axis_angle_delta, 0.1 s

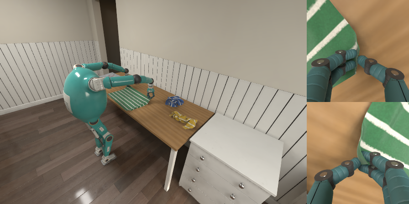R 608 -289 861, 7 0 -100, -43 90 -3, 0, tips 0 -3 143, 12 10 147, -12 7 145. L 631 217 847, 8 -1 -100, 71 70 5, 0, tips 0 8 144, 12 -9 146, -12 -10 146. Base. Camera -407 -1263 1666, 63 58 -52, 70 -72 5

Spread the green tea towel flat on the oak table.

right position: 1.0 -0.1 -0.2; rotation: -0.09 -0.18 0.98 5.6; thumb: 0.0 0.7 -0.3; index: 0.0 -1.0 -0.4; middle: 0.0 -0.5 -0.2
left position: 0.4 0.1 -0.1; rotation: 0.02 -1.00 -0.02 0.9; gripper: 0.0; thumb: 0.0 -0.9 -0.4; index: 0.0 0.8 -0.3; middle: 0.0 0.9 -0.3
base: 0.0 0.0 0.0
